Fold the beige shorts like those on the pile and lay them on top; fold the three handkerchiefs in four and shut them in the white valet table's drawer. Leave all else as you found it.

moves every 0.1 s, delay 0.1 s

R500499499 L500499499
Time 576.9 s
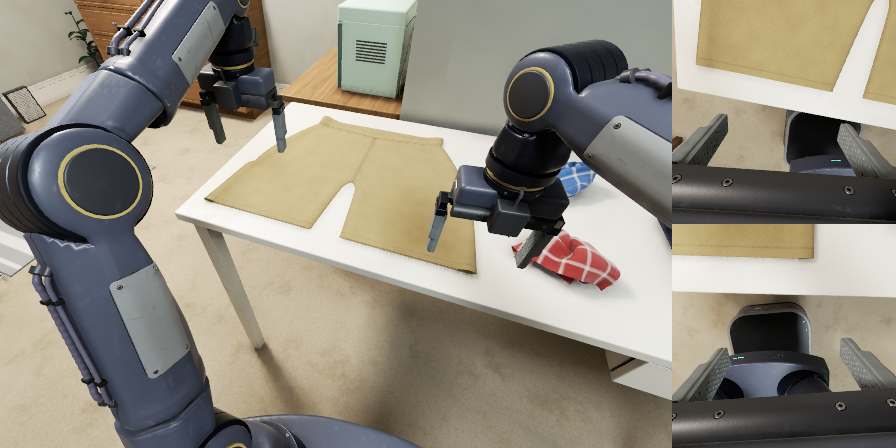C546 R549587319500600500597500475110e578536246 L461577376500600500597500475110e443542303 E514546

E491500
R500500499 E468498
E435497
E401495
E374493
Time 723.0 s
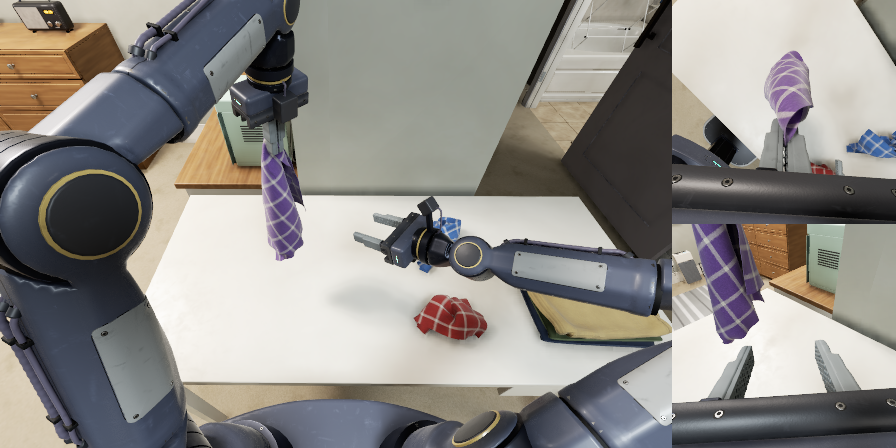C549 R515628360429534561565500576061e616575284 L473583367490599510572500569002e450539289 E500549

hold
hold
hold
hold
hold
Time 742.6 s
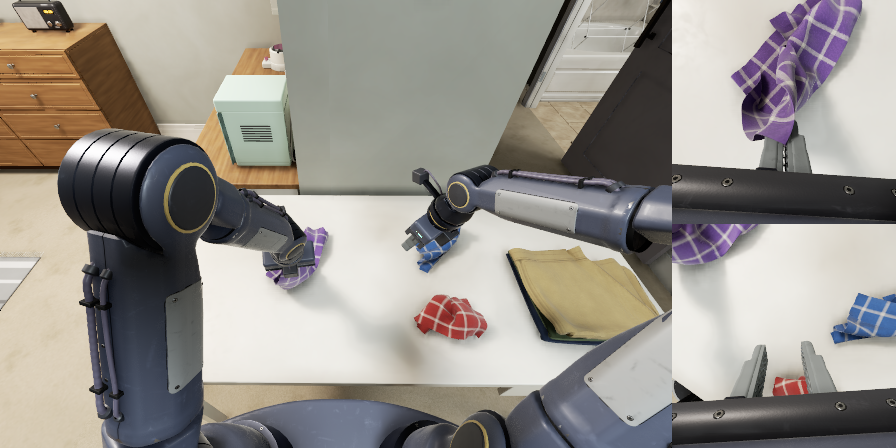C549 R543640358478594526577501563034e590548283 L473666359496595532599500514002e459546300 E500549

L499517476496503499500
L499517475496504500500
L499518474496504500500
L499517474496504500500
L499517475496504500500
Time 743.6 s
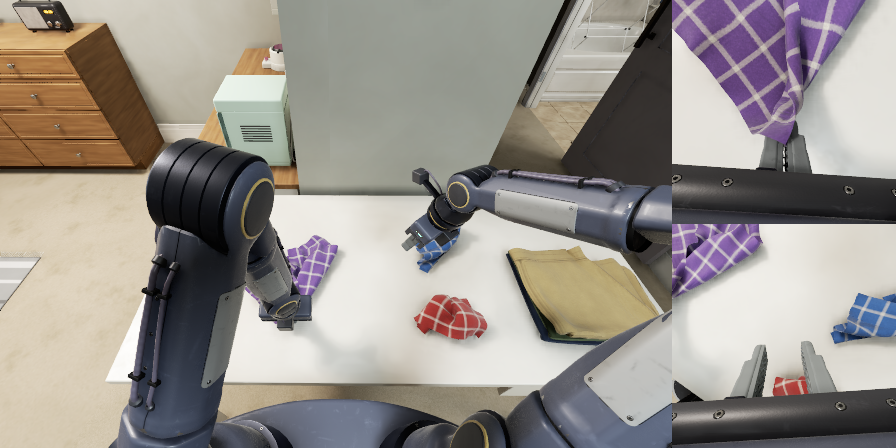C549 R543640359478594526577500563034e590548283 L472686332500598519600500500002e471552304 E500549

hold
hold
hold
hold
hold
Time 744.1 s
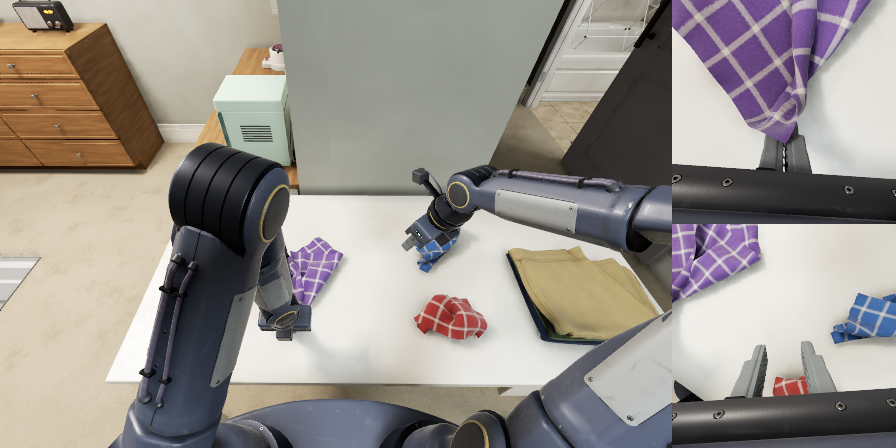C549 R543640359478594526577501563034e589548283 L472689328500599517600500498002e474554305 E500549

L501500499
hold
hold
hold
R487503503499497498503
R475507506498494496507
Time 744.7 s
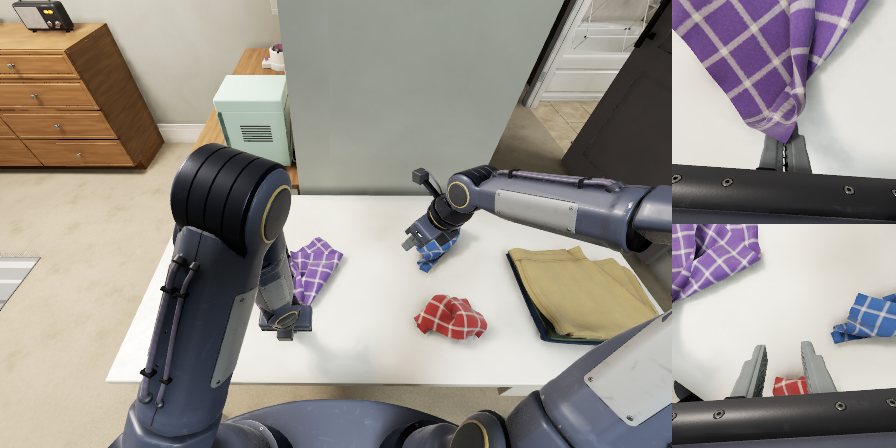C549 R543640359478594526577500564034e589548283 L472689328500599517600500498002e474554305 E500549

R468509508497492496500
R469508508498492496511
R470508508498492496500
R470508508498492496505
R470508508497493497500
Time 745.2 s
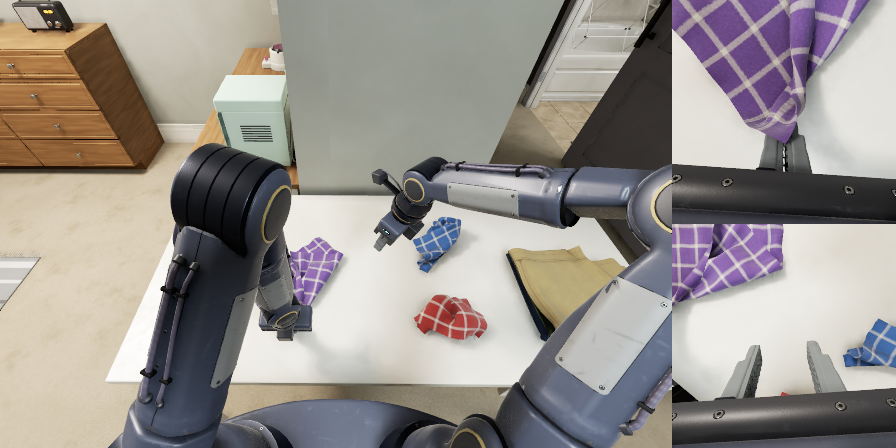C549 R527645363482596519567498574050e584553297 L472689328500599517600500498002e474554305 E500549

R470509508497493497504
R470509509498492496500
R470508509498492496504
R470508508498492496500
R471508508498492496504
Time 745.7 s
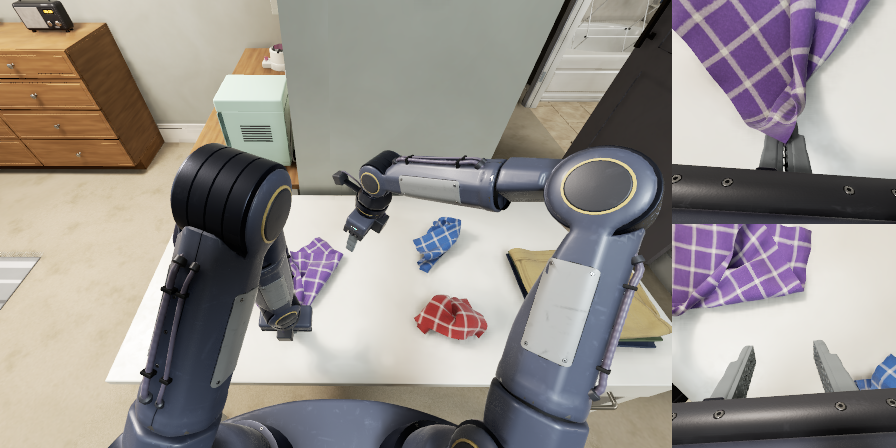C549 R511650369486598511556498583058e573560311 L472689328500599517600500498002e474554305 E500549

R471508508498493497500
R471508508498493497504
R471508508498492496500
R471508508498492496505
R470509508498492496500
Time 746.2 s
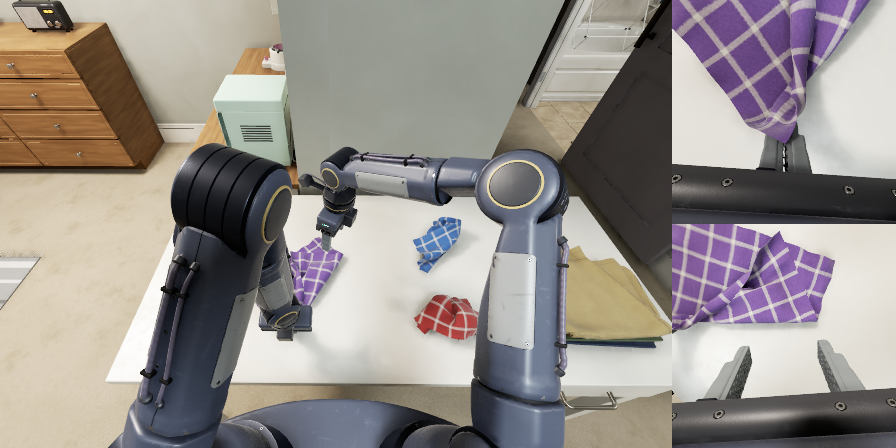C549 R498654373491599506545499589066e559568322 L472689328500599517600500498002e475554305 E500549

R472508508498493497500
R482505505498495498500
R494501501
hold
hold
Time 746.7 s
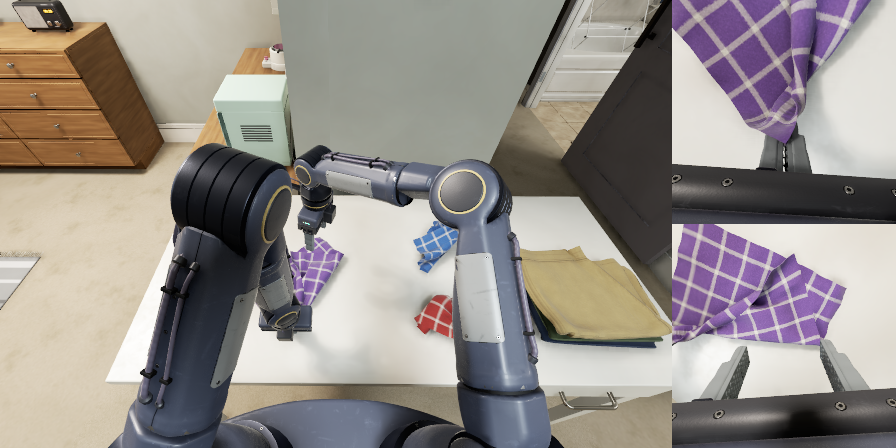C549 R487658376496600501535501594071e547576327 L472689328500599517600500498002e475554305 E500549

hold
hold
hold
R501499499
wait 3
L500502500500500500518
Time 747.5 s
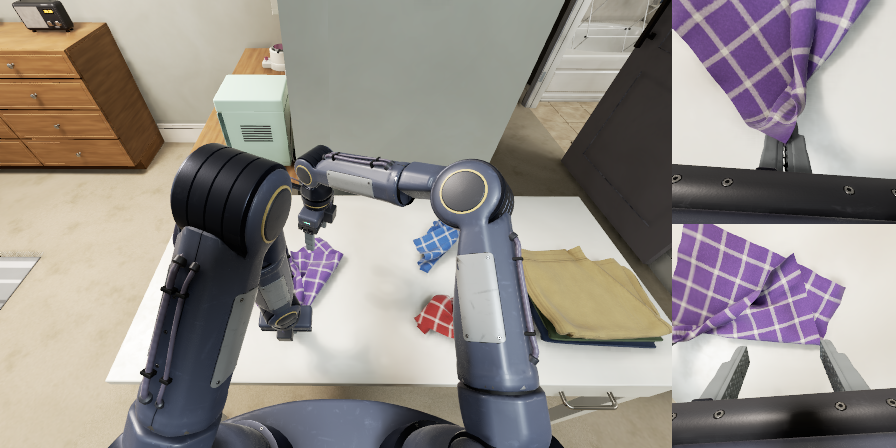C549 R487658376495600501535500594071e547576327 L472689328500599517600500498002e475554305 E500549

L500505500500500500538
L500505499
L500503499500500500540
L500500499500500500540
L500500499500500500535
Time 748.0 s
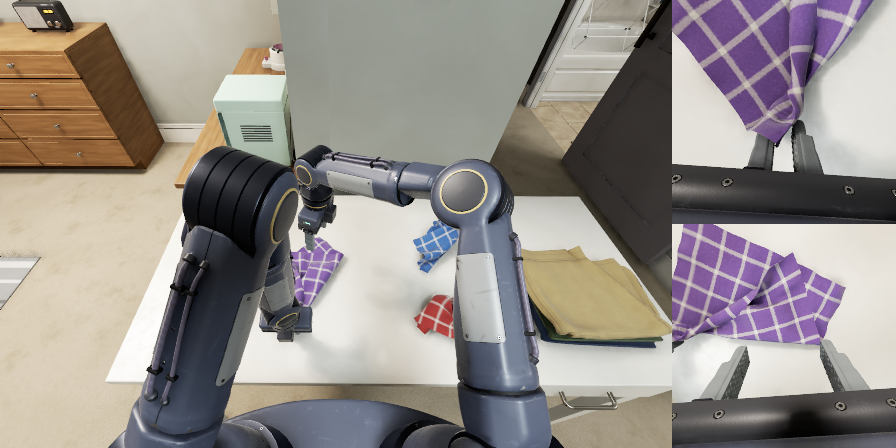C549 R487658376495600501535500594071e547576327 L472691328500599517600500498023e476556306 E500549

hold
hold
L500499499
hold
hold
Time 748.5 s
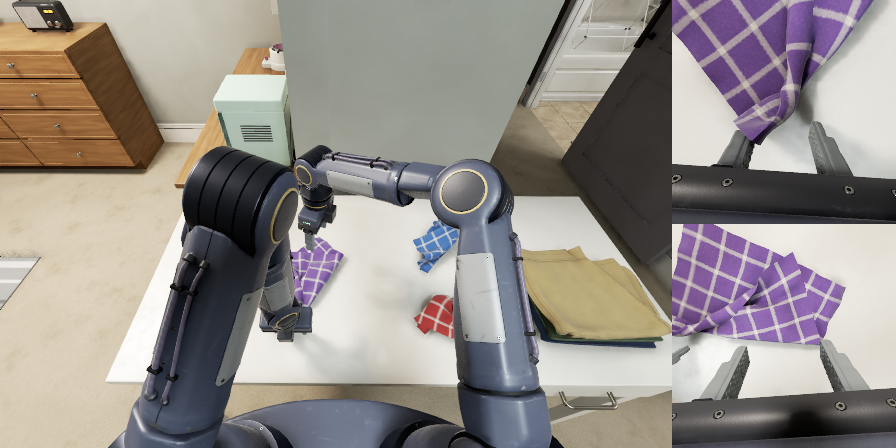C549 R487658376495600501535500594071e547576327 L472691328500599517600500498051e476556306 E500549

R500499500501499500495 L500498498
R502501503500494499500 L501488494
R503503507500488497491 L501479489
R504504509500485497500 L500478489
R503505509500484497489 L499482492500501500500
R503505509500485497500 L497487497500504500500
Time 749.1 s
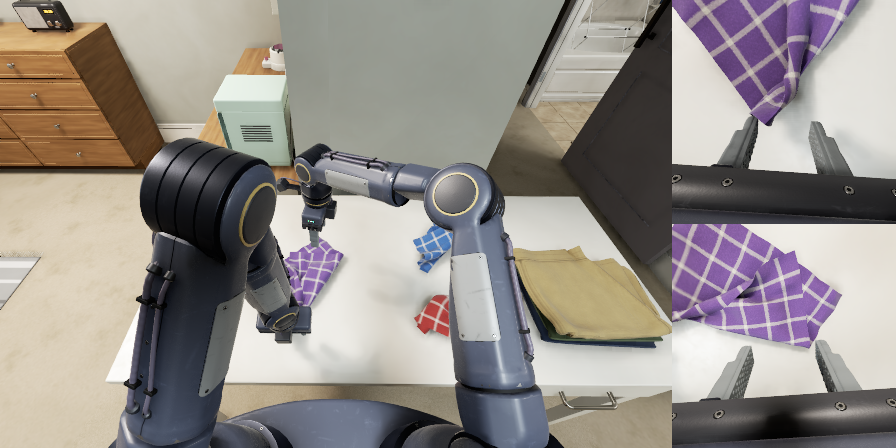C549 R488659379498600501521499598062e545578328 L473684325500599517600500498051e472549300 E500549

R502506509500486496497 L495489501500507500496
R501506509501486496500 L490490506499509500500
R501507508501486496497 L485490510499510500494
R501507509501487497500 L481490515499511500500
R501509508501487497497 L479491517499511500500
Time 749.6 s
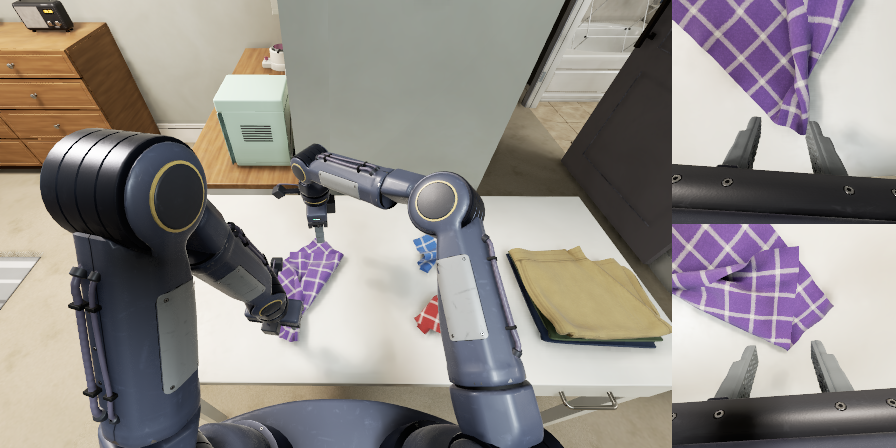C549 R489662384504600501494499600053e541584330 L468678327502599516599500485045e457545299 E500549

R501509508501486496500 L477492520499511500500
R501509508501486496497 L476493521500512501496
R500509509501486496500 L478494521500512501500
R501510509501486496496 L481496520499511500500
R501511509501486496500 L484498519499511500500
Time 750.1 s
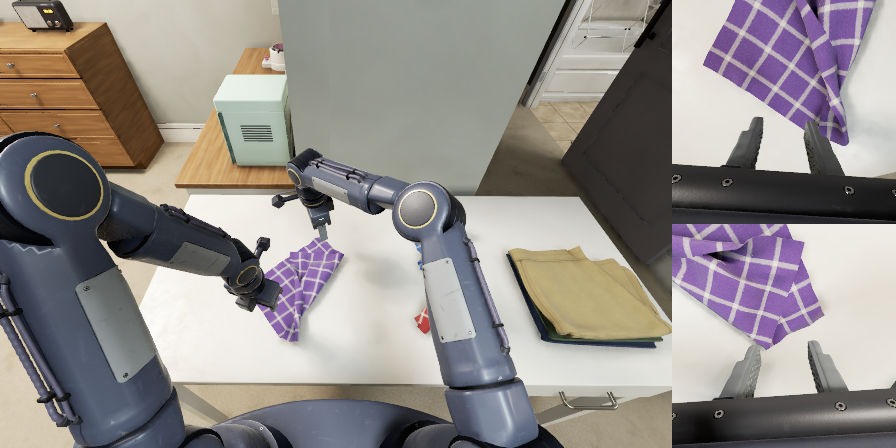C549 R490667389510599504470499595047e536590332 L457674337505599514594500465041e432547300 E500549

R500512510502486497496 L487501517500511500495
R499513510502485497500 L489504515500511500500
R499513510502485497496 L490506515500511500500
R499514510503485497500e495516503 L491509515500510500500
R498515510503485497496 L492512515501510500495
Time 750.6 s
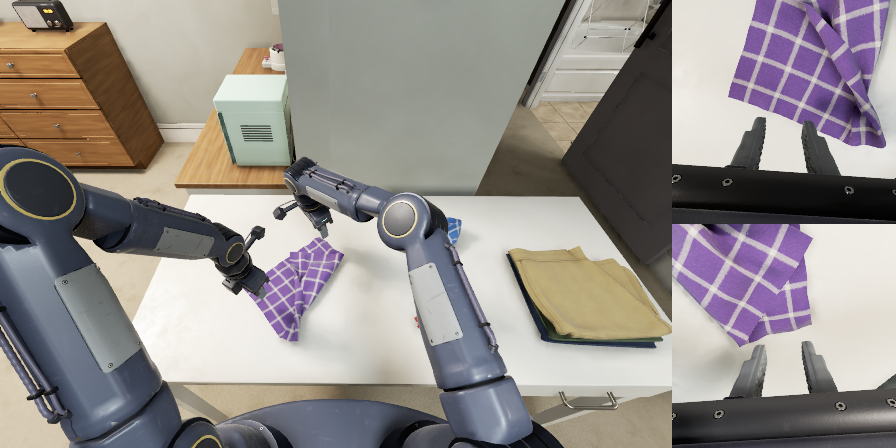C549 R489675396515598511443500582035e531596333 L449676348508599511583500445036e421553303 E500549

R498517511503485497500 L493515515501511500500
R497516510503486497500 L494515514500510500500
R498510506502491498500 L497509508500506500500
R500503501 L499503503
L501499499
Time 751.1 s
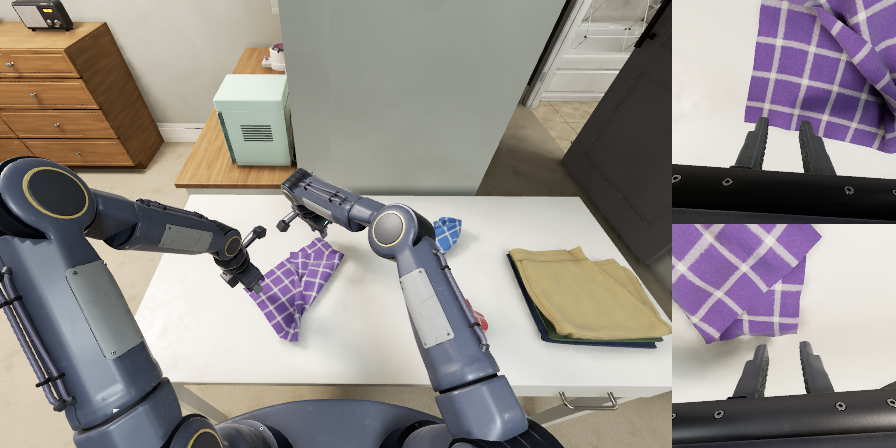C549 R488682400517597518427500568031e528603333 L446683354510599510574499433031e416561308 E500549

hold
L501499499
hold
L501499499
R501499499
L502499499
hold
L501499499
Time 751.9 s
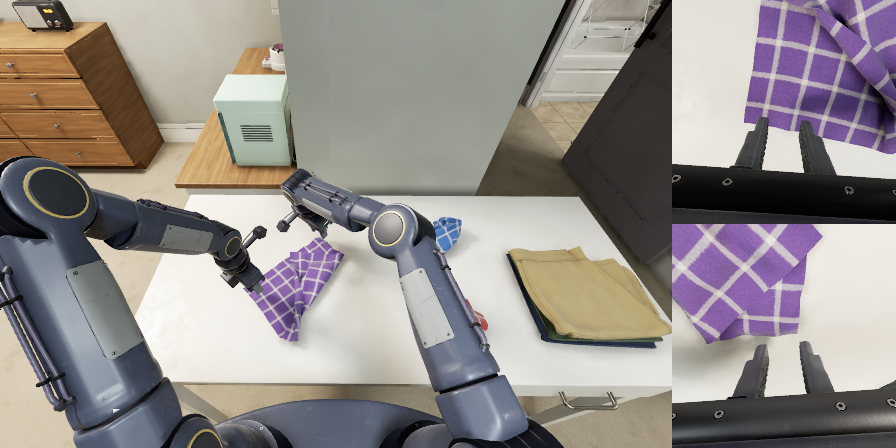C549 R488682401517597518426500568031e528603333 L446683354510599510574500433031e416561309 E500549

hold
R502501499500501500500 L499501502500501501500
R504504501500503500500 L495504506500503501500
R506507502500504500500 L493508509500505500500
R506509502500505501500 L493509508500505500500
R505510501500505501500 L495510506500505500500
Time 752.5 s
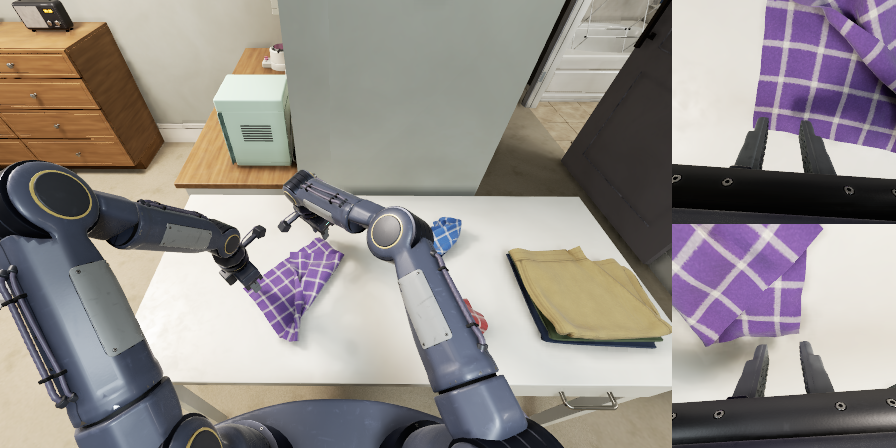C549 R489685401517597517429500571031e528605333 L444685357510599510571500429031e415563310 E500549

R504511500500505500500 L498511504500505500500
R502511499500503500500 L499511502
R501512498 L500512500501502501500
R502509499500501500500 L500509499
R502504499 L501504499500500500500
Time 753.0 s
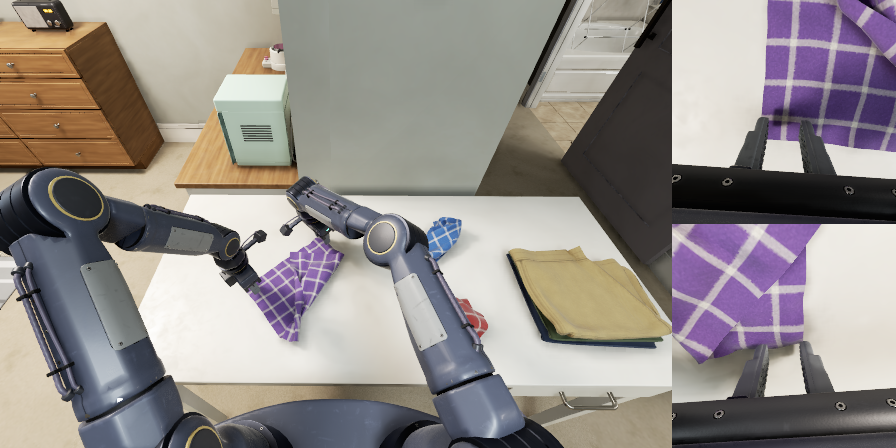C549 R490691402518597516434500575031e527610333 L442692359510599509566500425031e413569314 E500549

hold
hold
hold
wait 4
R501500499 L501501499
R501502499500499500500 L502503499
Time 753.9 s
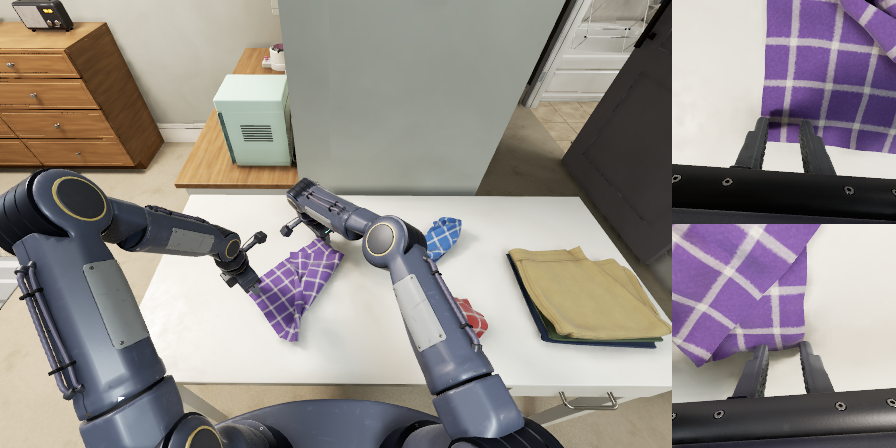C549 R490692402518597516434500575031e526611333 L442692359510599509566500425031e413570315 E500549

R501503499 L502504500
R501503499 L501504499
R501503499 L500504499
R501504498 L500504499
R501499499 L501499499
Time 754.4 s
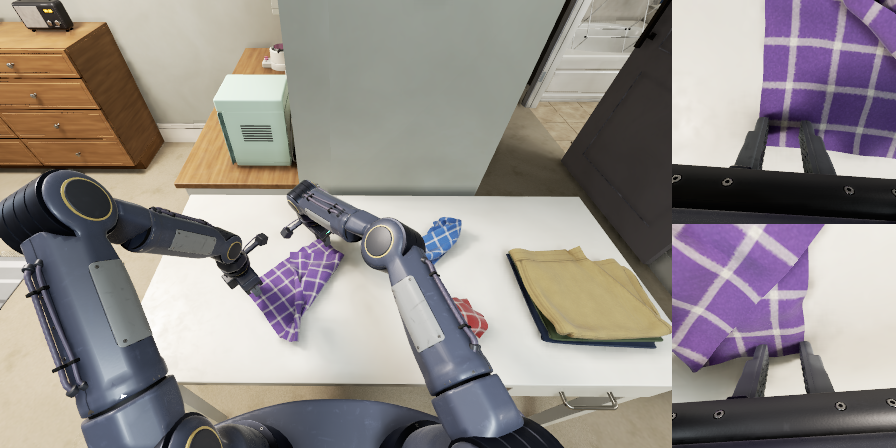C549 R490694402518597516433500575031e526612333 L443694359510599509566500425031e414571316 E500549

hold
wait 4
L500499499
R501500498 L500500499
R501501498 L500501499
R502502499
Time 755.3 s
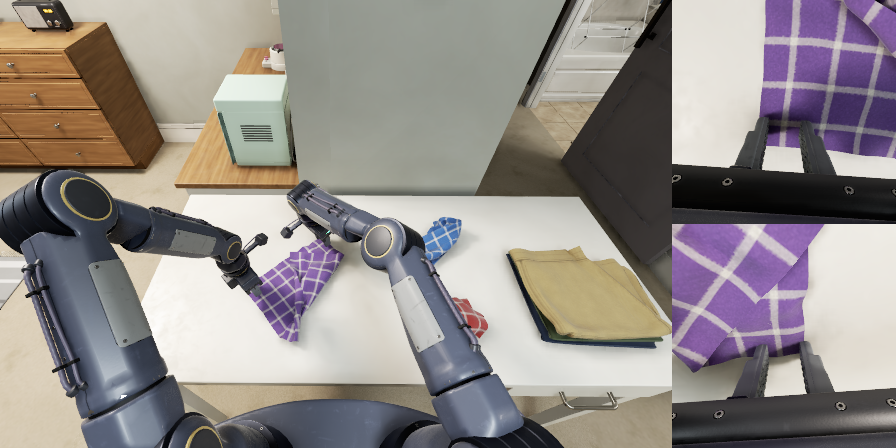C549 R490694402518597516433500574031e526612333 L443694359510599509566500425031e414571316 E500549

L501502499
hold
R502502499500500500494 L501502499500500500494
L500501499
hold
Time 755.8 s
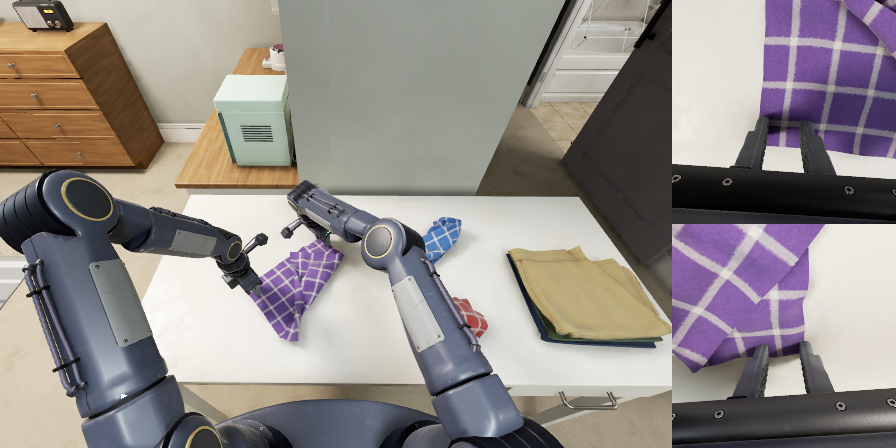C549 R490694402518597516433500574031e526613334 L443694360510599509566500425031e414571316 E500549

hold
R501502499500500500495 L501502499500500500495
hold
R501502498500500500494 L501501499500500500495
hold
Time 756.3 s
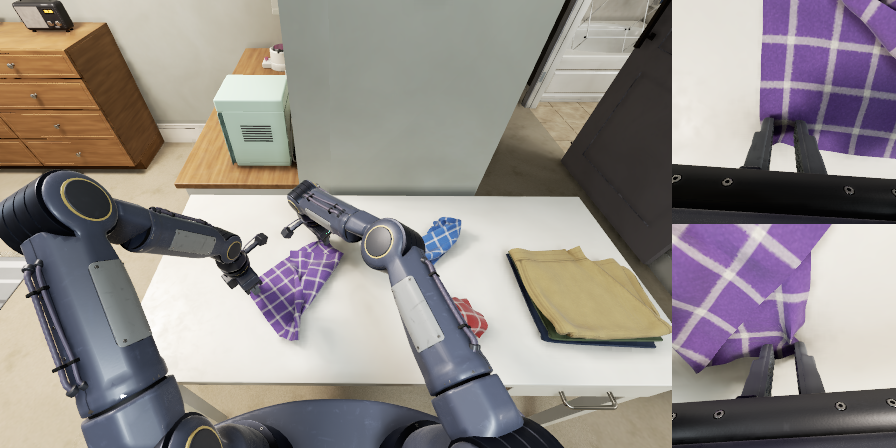C549 R490694402518597516433500575015e526613334 L442694360510599509566500425015e414571316 E500549

R501502499500500500493 L501501499500500500493
R501502499500500500493 L501501499500500500493
L501501499500500500495
R501502498
hold
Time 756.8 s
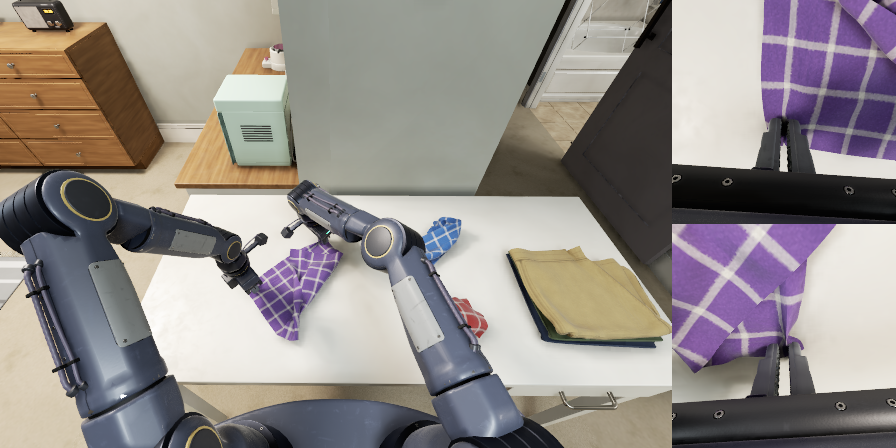C549 R490694402518597516433500575009e526613334 L442694360510599509567500425006e414571316 E500549

L501502499
hold
hold
L501501499
hold
R501503498
hold
R501502498
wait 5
L501502499
hold
hold
R501503498 L500501499
hold
hold
R501502498
L501502499
hold
L501501499
hold
hold
R501503498
hold
R501502498
L501502499
hold
hold
L501501498
R501503498
hold
R501502498 L501502499
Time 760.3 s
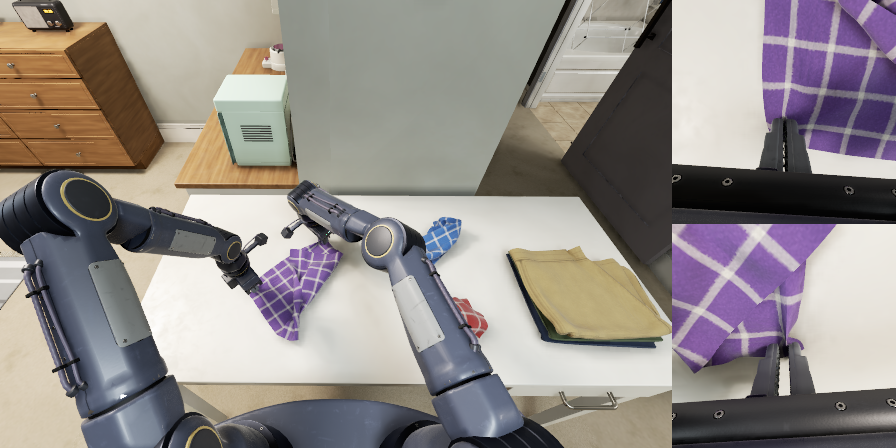C549 R491694402518597516433500575009e526612334 L442694360510599509567500425002e414571316 E500549

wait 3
L501501499
hold
R501503498
hold
R501502498
L501502499
hold
hold
L501501499
R501503498
hold
R501502498
L501502499
hold
hold
R501493495499501501500 L500492496501501500500
R501484491498502502500 L499483493501502500500
R502478490498502502495 L499477493
R502477489498502502500 L500476494500502500500
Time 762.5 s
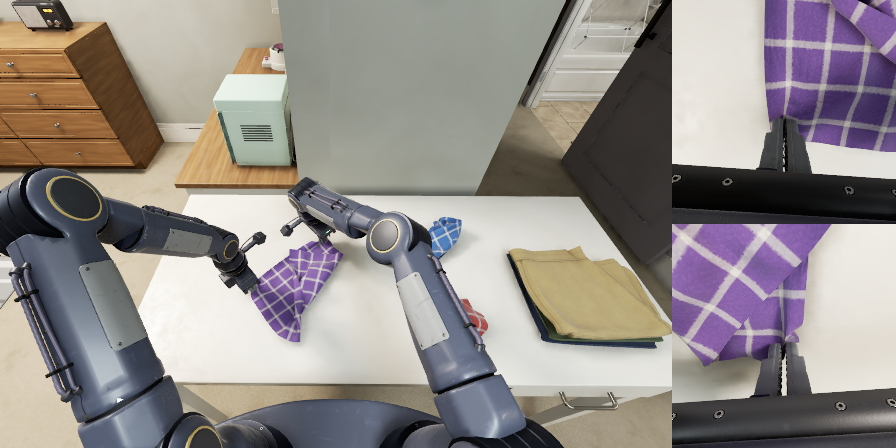C549 R491690400517598514435500576005e528609334 L442690358511599510565500424002e413569313 E500549

R502477490498503502500 L501477497500503500500
R503478491498504502500 L501478498499504500500
R504478491498504502500 L501478499500504500500
R506478491498504502500 L502478500500504500500
R508478491498504502500 L503478499500504500500
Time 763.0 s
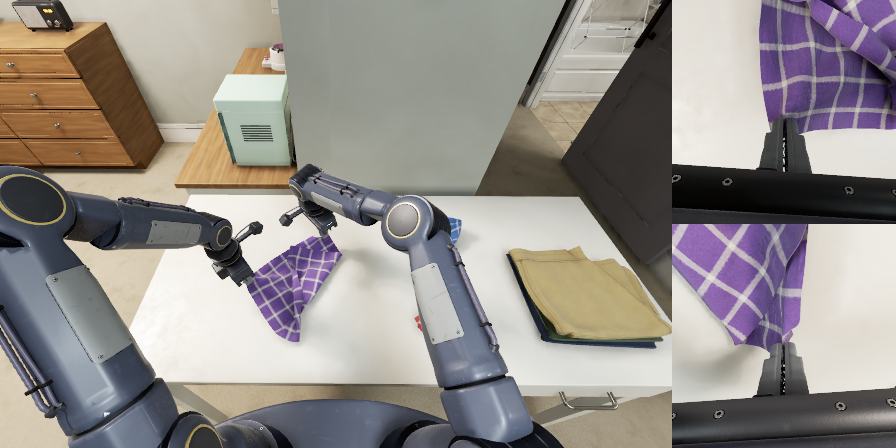C549 R491680396514598511439500579002e533599333 L442679357511599509561500421002e411562306 E500549

R509479492498504503500 L503479499500504500500
R510478492498505503500 L503479499500504500500
R510478492498505502500 L503479500500505501500
R512479493498504502500 L504479500500505500500
R511481493499504502500 L505480500500504500500
